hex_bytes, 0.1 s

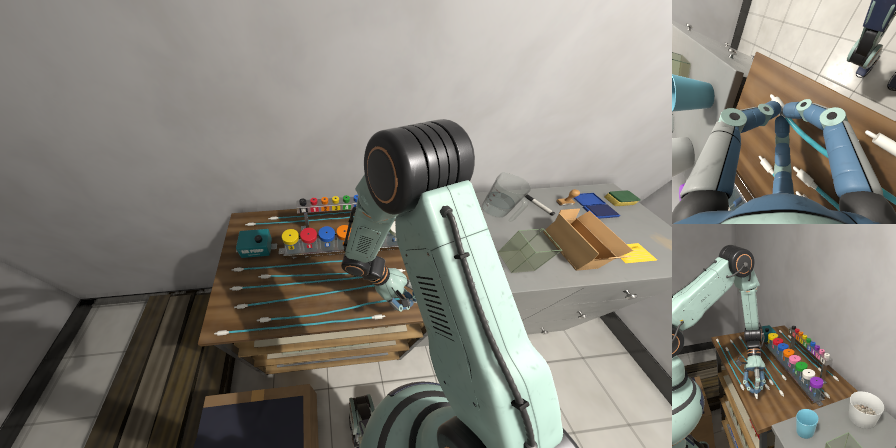R 229 694 283, 68 72 -14, -72 69 -1, 5, tips 0 -13 147, 9 3 143, -9 3 143. Base. Head -6 50. Camera 1552, 0 77 64, 100 0 0

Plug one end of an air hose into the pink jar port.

7F97AE7976F492084CFFF800800800800800800800800800800800800800800
